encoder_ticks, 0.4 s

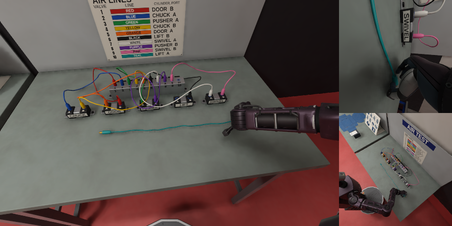R joints 87 49 -124 100 20 -71 62, 544 -327 3, 8 -69 -72, 99 12 0, 15, tips 14 20 90, 14 59 91, 6 37 62, -8 34 56, -18 33 50. Torso joints 673. Base. Head 0 50. Camera 128 -3 529, 64 0 -77, 0 -100 0
3038,2608,635,3187,2278,1242,2754,15,14,20,90,14,59,91,6,37,62,-8,34,56,-18,33,50,673,0,0,2048,2048,2616

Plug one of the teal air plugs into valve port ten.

3035,2608,635,3183,2275,1246,2756,8,15,25,90,15,54,91,6,37,62,-8,34,56,-18,33,50,673,0,0,2048,2049,2617
